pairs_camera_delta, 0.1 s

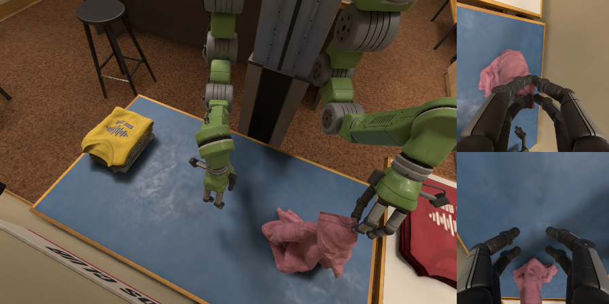R -23 130 715, 3 60 80, 43 -73 54, 42, tips 19 -29 147, 18 30 147, -18 29 147, -18 -30 147. L 300 169 503, -28 86 43, -31 35 -89, 0, tips 18 3 147, 18 -6 149, -18 -7 148, -18 8 148. Base. Camera 1615, 6 -53 -85

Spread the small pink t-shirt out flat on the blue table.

R: position x=+8 y=+10 z=+2 rotation rx=+1.7 ry=-1.8 rz=+0.7 grip=+1 thumb thumb_x=+0 thumb_y=+0 thumb_z=+0 index index_x=+0 index_y=+0 index_z=+0 middle middle_x=+0 middle_y=+0 middle_z=+0 ring ring_x=+0 ring_y=+0 ring_z=+0 | L: position x=+16 y=+17 z=+13 rotation rx=+2.5 ry=+1.1 rz=-1.1 thumb thumb_x=+0 thumb_y=-28 thumb_z=-18 index index_x=+0 index_y=+42 index_z=-31 middle middle_x=+0 middle_y=+40 middle_z=-29 ring ring_x=+0 ring_y=-40 ring_z=-29 | base forward=+0 left=+0 turn_left=+0.0
